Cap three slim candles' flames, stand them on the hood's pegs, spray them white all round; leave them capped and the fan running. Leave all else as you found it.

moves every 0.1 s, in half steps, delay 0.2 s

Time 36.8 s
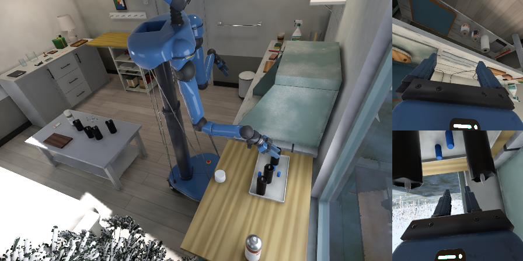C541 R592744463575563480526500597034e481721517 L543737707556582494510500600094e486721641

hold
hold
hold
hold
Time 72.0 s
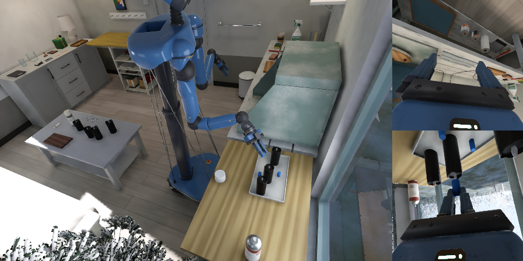C541 R569734457543562434584500555017e473722523 L543737707556582494510500600094e486721641

hold
hold
hold
hold
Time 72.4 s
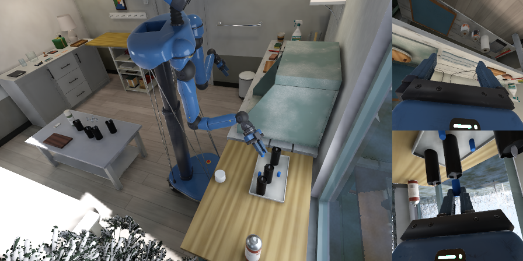C541 R569734457543562434584500555017e473722523 L543737707556582494510500600094e486721641

hold
hold
hold
hold
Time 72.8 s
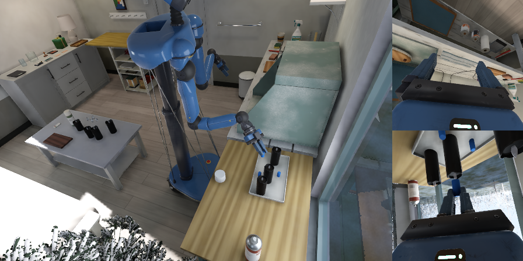C541 R569734457543562434584500555017e473722523 L543737707556582494510500600094e486721641

hold
hold
hold
hold
